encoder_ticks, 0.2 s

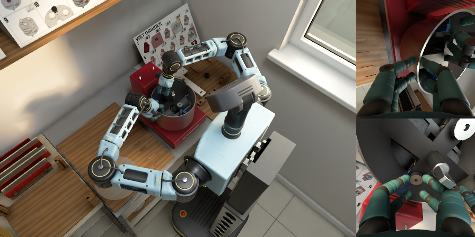R joints 95 44 -88 110 88 -85 -52, 476 -119 222, 17 9 -98, -47 88 0, 22, tips 19 -18 131, 19 20 132, -19 16 131, -19 -16 131. L joints 92 36 -90 109 -78 65 -24, 421 -11 212, -3 -46 -88, -8 -88 47, 0, tips 19 7 131, 19 -6 130, -19 -7 130, -19 7 130. Torso joints 750. Base. Camera -90 482 1311, 32 -41 -85, -78 -63 1
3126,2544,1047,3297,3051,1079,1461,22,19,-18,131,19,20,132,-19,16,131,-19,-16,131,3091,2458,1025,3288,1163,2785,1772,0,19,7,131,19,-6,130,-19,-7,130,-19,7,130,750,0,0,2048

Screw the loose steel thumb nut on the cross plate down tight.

3135,2527,1038,3297,3022,1042,1752,3,19,-1,124,19,-7,119,-19,-6,120,-19,6,120,3090,2461,1028,3289,1167,2784,1769,0,19,-13,119,18,20,114,-20,19,115,-20,-24,108,750,0,0,2048
